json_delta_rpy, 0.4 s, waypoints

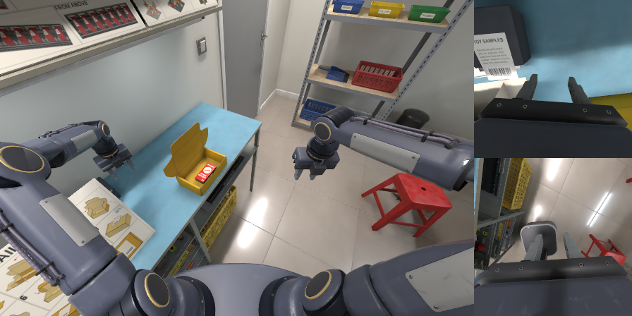R 400 -220 263, 9 0 -100, 0 -100 0, 40. L 515 471 126, 0 0 -100, 73 -68 0, 60. Base. Head 0 49. Camera 51 1 748, 66 0 -75, 0 -100 0

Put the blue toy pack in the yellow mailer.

{"right": {"position": {"x": -0.7, "y": 0.0, "z": 0.2}, "rotation": {"roll": -0.5, "pitch": -0.3, "yaw": 0.0}, "grip": 0.37}, "left": {"position": {"x": -19.0, "y": 81.9, "z": 0.1}, "rotation": {"roll": -0.3, "pitch": -0.4, "yaw": 8.7}}, "base": {"forward": -0.1, "left": 0.5, "turn_left": -0.1}, "head": {"pan": -0.8, "tilt": 0.1}}
